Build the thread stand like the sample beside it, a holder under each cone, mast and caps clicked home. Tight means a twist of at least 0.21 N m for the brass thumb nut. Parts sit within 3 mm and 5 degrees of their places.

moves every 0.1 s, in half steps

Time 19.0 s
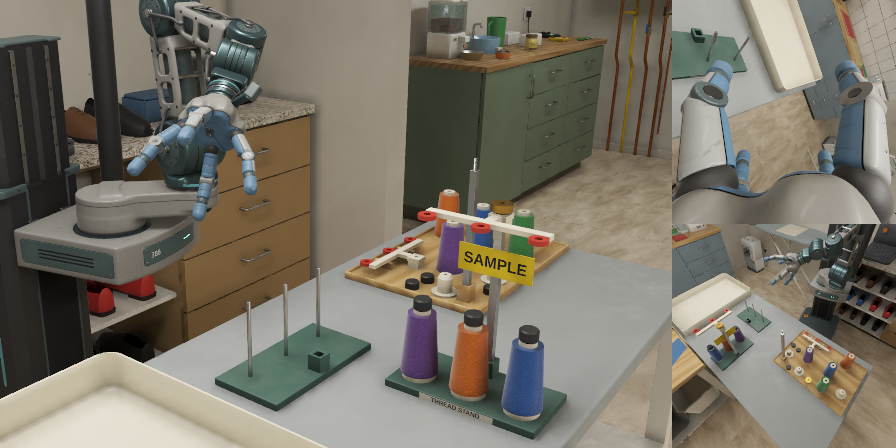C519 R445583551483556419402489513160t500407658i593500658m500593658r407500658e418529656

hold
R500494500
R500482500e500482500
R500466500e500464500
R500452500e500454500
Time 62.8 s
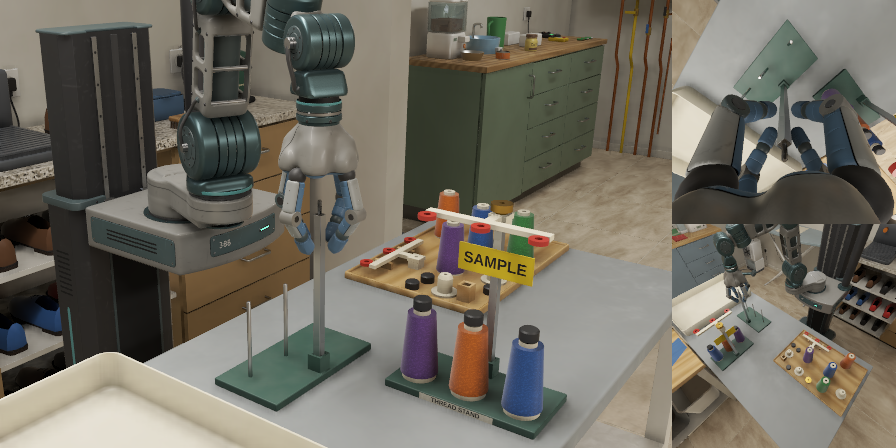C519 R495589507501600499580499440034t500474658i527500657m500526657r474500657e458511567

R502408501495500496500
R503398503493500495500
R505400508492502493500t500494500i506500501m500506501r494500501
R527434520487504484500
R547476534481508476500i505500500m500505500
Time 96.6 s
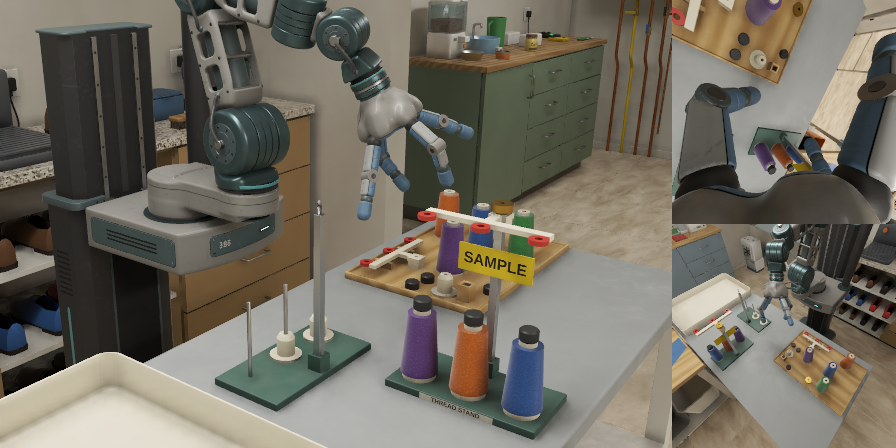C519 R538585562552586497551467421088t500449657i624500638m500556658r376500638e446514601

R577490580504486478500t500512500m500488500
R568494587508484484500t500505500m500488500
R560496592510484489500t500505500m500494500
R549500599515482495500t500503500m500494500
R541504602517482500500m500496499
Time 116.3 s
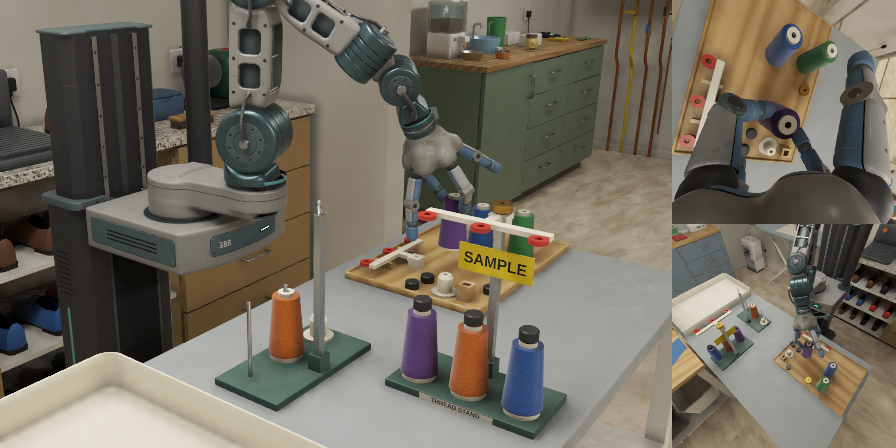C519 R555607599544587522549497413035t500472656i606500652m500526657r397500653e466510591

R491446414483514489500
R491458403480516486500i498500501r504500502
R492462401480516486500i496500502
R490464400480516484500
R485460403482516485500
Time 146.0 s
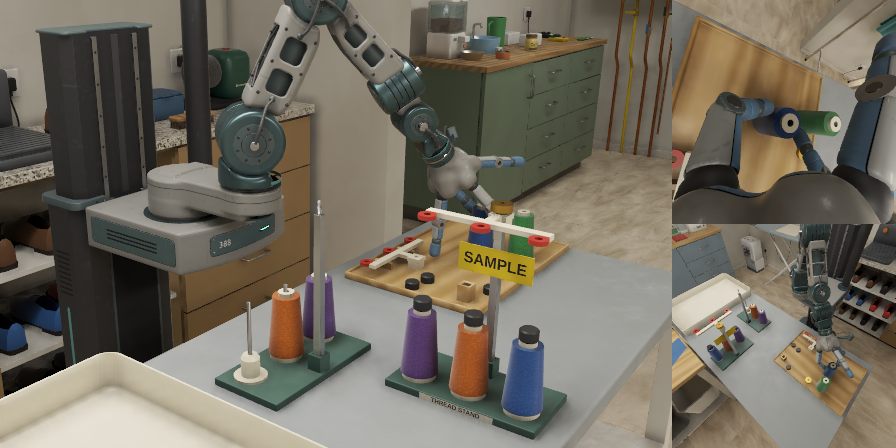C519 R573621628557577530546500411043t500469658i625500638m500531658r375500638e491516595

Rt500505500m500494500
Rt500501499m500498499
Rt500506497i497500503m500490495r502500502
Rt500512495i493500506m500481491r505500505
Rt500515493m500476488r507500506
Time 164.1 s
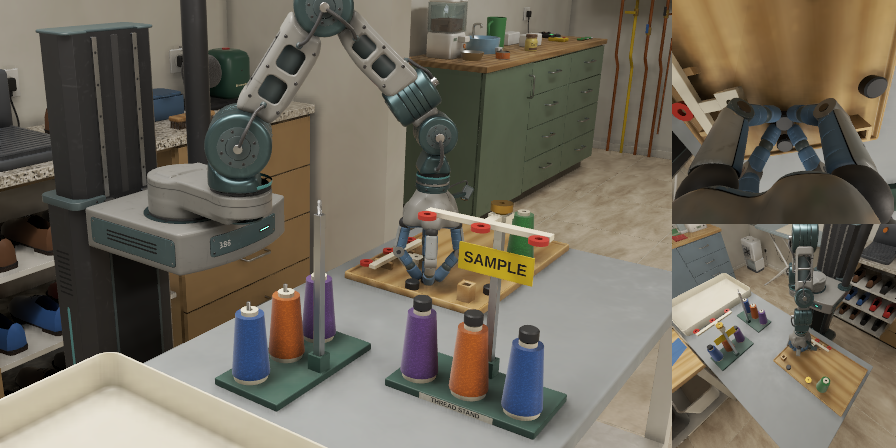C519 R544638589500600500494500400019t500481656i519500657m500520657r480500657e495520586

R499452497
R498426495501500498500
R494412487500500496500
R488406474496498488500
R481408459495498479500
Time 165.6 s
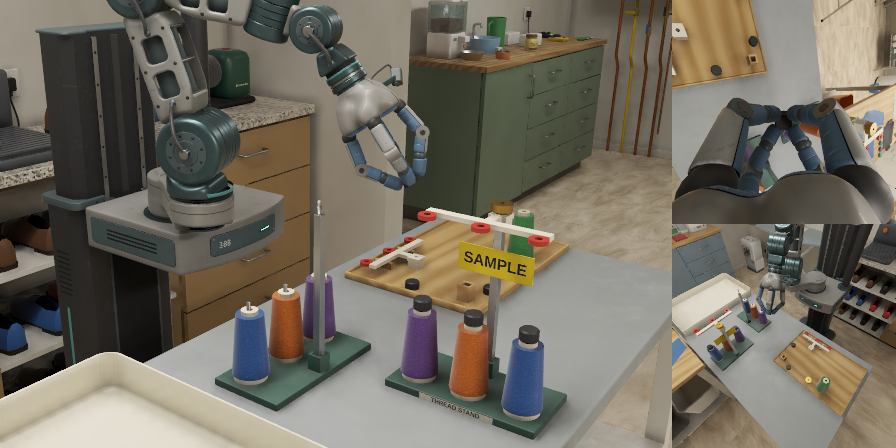C519 R527580550556582484495484401019t500481656i519500657m500520657r480500657e422513578

R463448416484502496500t500512494
R458454416485502501500
R454458415485502507500
R450466416487500512500
R443478424492498521500e510488491
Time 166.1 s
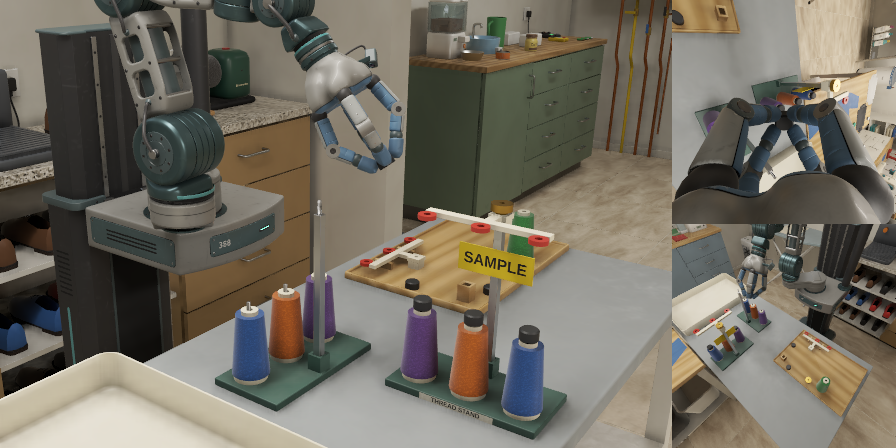C519 R516568527554580473496470405019t500481656i519500657m500520657r480500657e419513581

R434488435499498527500
R433502456507496532500
R441514476513496535500
R447522487515496533500
R448526491518494532500
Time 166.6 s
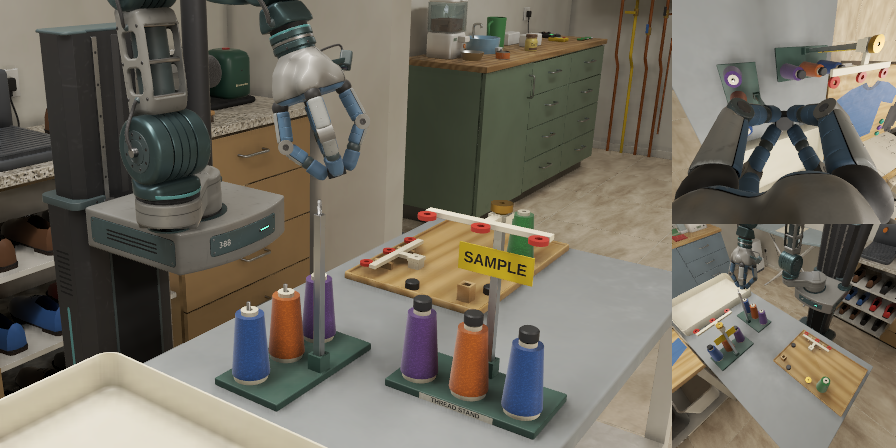C519 R499569517531593480507477403019t500481656i519500657m500520657r480500657e424510576

R447528493518494532500
R449532494518494532500
R455552496517496530500
R461574496514496524500
R475588497509498516500
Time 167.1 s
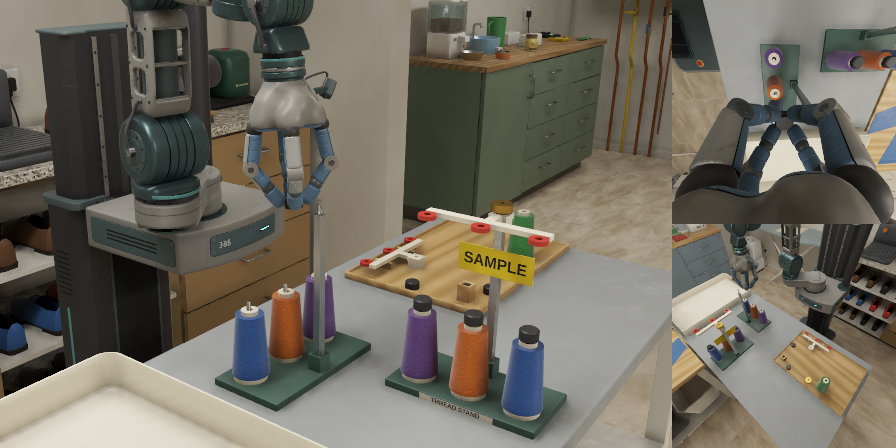C519 R486579516507600495515494401019t500481656i519500657m500520657r480500657e432510569

R488588498
R496574500501500503500
R499554502
R500532500
R502514501
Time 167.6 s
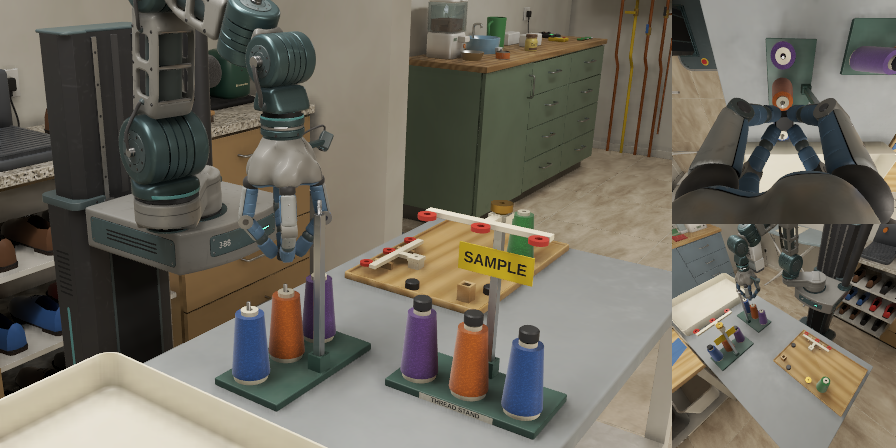C519 R484599515502600499516498401019t500481656i519500657m500520657r480500657e435510566

hold
R500502500
R500500500
hold
hold
hold
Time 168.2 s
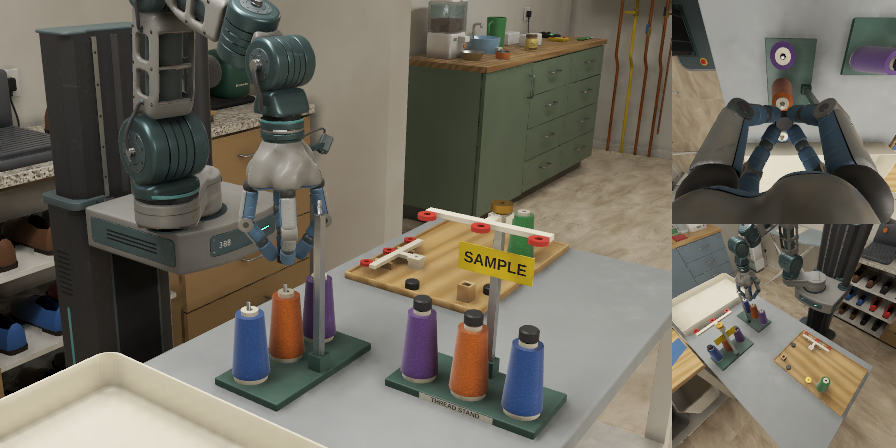C519 R484599515502600498516498401019t500481656i519500657m500520657r480500657e435510566

R499520502t500511495m499478488r522501488
R497538501
R497544501
R497536501
R497526501
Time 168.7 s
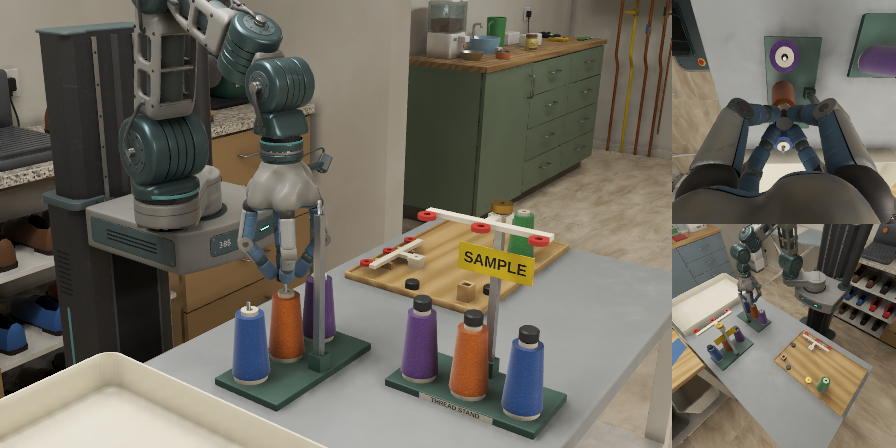C519 R483607516502600499516498401020t500481656i519500657m500520657r480500657e437511564

R500516500
R500510500
R500506500
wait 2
R500500500
hold
Rt500516492i473501484m499472483r528501483
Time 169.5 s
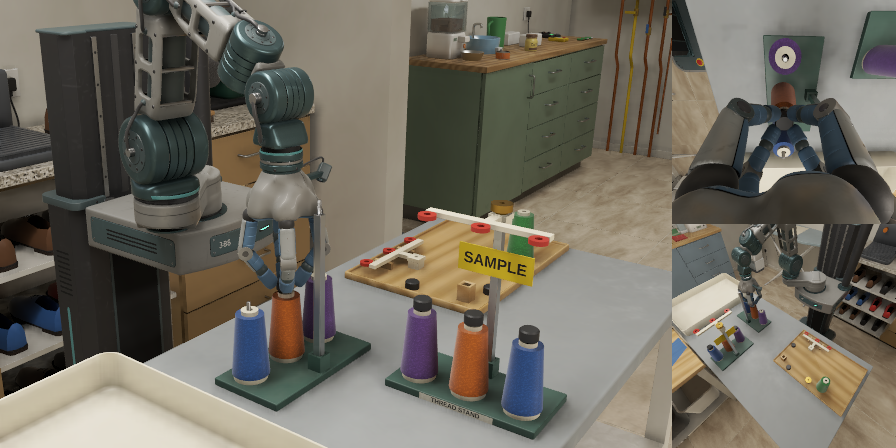C519 R483610516502600498516498401020t500481656i519500657m500520657r480500657e438511563

R500504500t500528482i457501465m500456464r544501464
R500510500t500538470i447500445m500447444r553500444
R500516500i447500444m500447443
R500520500r553500444
R500526500
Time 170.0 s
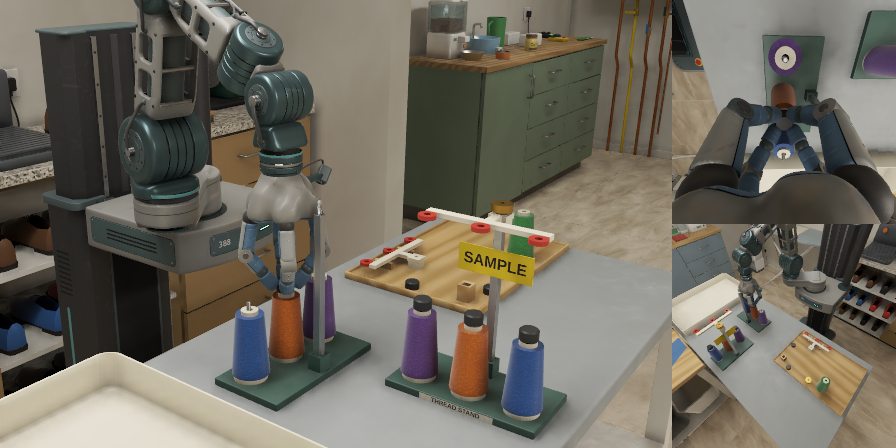C519 R483611516502600498516498401017t500483655i518500656m500519656r482500656e438511562

R500532500t500538469m500448445r552500445
R500534500
R501536498
hold
hold
R499524497t500533475i451500453m500450453r550500453
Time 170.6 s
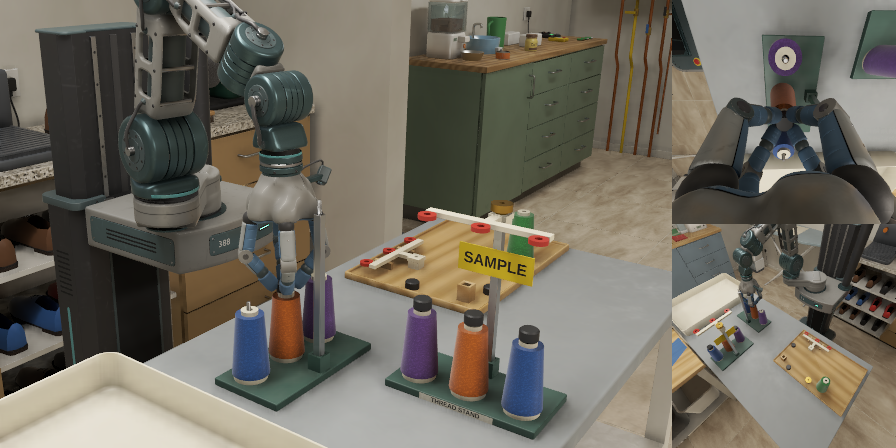C519 R483611516503600497516497401017t500483654i517500656m500519656r481500656e438511562

R499514497t500531478i454500459m500453458r547500458e496504492
R498504499t500529480i456500462m500455462r545500462e494502493
R498498499t500528482i457500465m500457465r543500465
R500498500t500525484i459500468m500459468r541500467
R500504500t500522486i465500472m500466472r535500472
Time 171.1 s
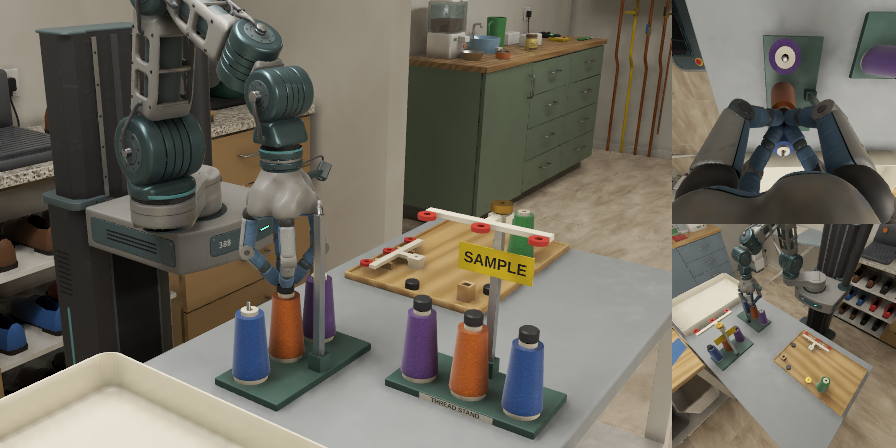C519 R483610516502600498516498401008t500487653i513500654m500514654r486500654e437511562

Rt500521487i466500473m500466474r534500473
R500504500i466500474m500467474r534500474
Ri467500474m500467475
hold
Rt500524483i462500467m500462468r538500467
R500508500t500526482i460500465m500461466r540500465
R500514500t500526481i460500464m500460464r541500464
R500520500t500527481i459500463r541500463
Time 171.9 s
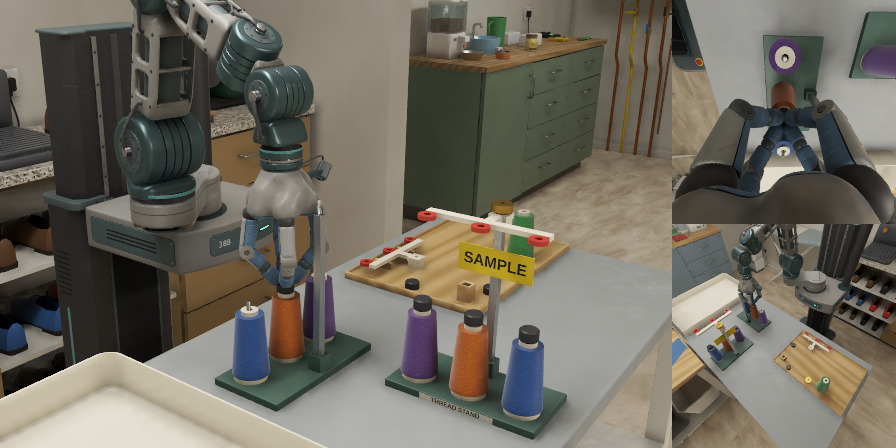C519 R483609516502600498516498401008t500487653i513500654m500514654r486500654e437511562

R500528500t500527480i459500462m500459462r542500462
R500536500t500528479i458500460m500458461r542500460
R500544500m500458460r543500460
R500546500t500529478i457500458m500457459r543500458
R500548500
Rt500530477i456500456m500456457r544500456
Ri455500455m500456455r545500455
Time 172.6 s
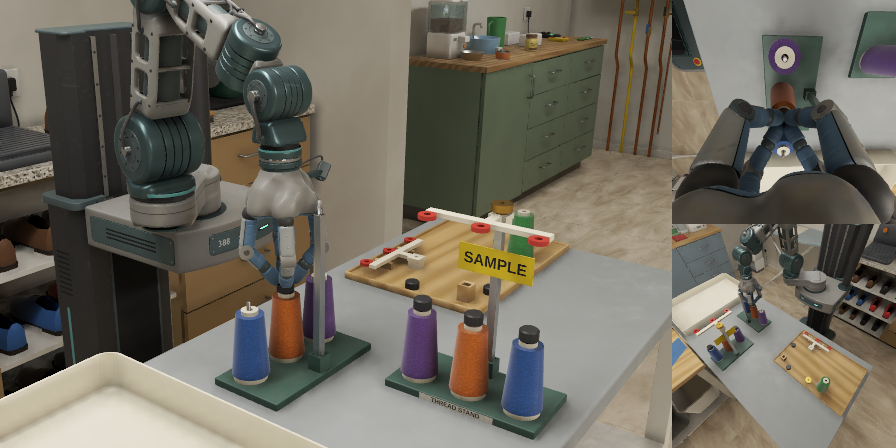C519 R483610516503600497516497401008t500487653i513500654m500514654r486500654e437511562

Rt500531476i455500454m500455455r545500454
Rt500531475i454500453m500455453r546500453
Rt500531476i455500454m500455454r546500454
R500536500t500528479i458500460m500458460r543500460
R500522500t500526482i460500465m500461465r540500465
R500510500t500524484i462500468m500462468r538500468
R500498500t500523485i464500470m500464470r537500470
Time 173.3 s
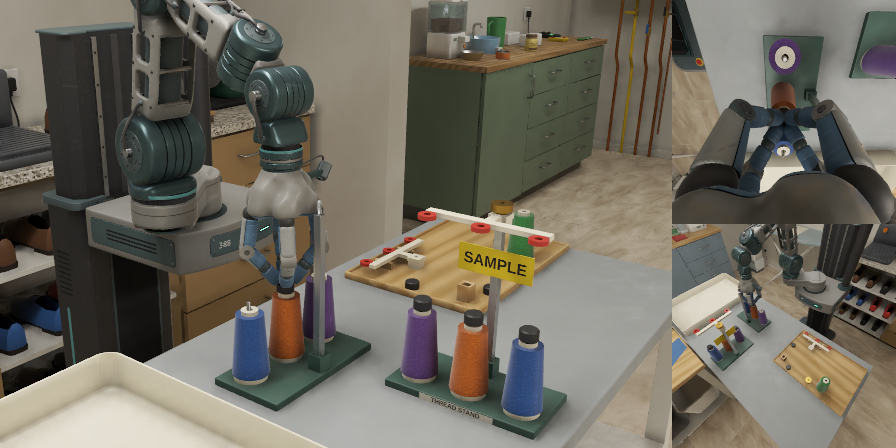C519 R483609516502600498516498401008t500487653i513500654m500514654r486500654e437511562

R500494500t500522485i465500471m500465471r536500471
R500492500t500521486i466500472m500466473r535500472
R500490500i466500473r534500473
Rt500521487i467500474m500467474r534500474
Rt500520487r533500474
Rm500468475
Ri468500475r532500475
Rt500512492i477500484m500478484r523500484
Rt500496500i499500497m500498497r502500497
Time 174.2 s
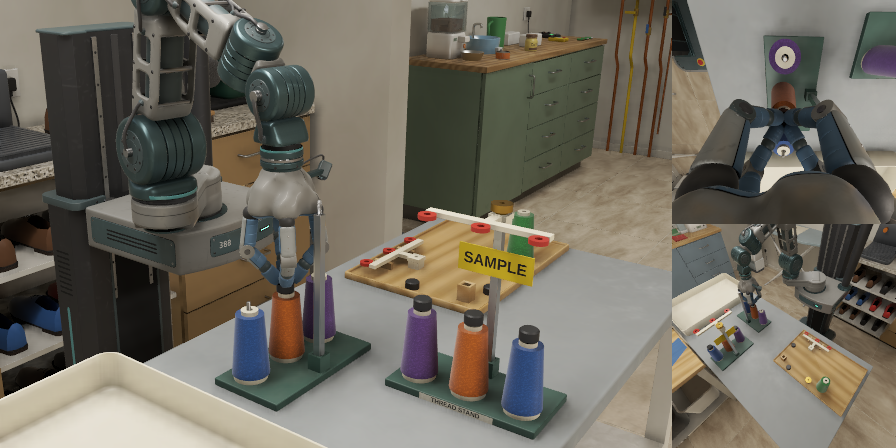C519 R483609516502600499516498401008t500487653i513500654m500514654r486500654e437511563

Rt500485504i515500503m500514503r486500503
Rt500482505i518500504m500518504r482500504
Rt500487504m500517505r483500505
Rt500495501i508500502m500508502r492500502
hold
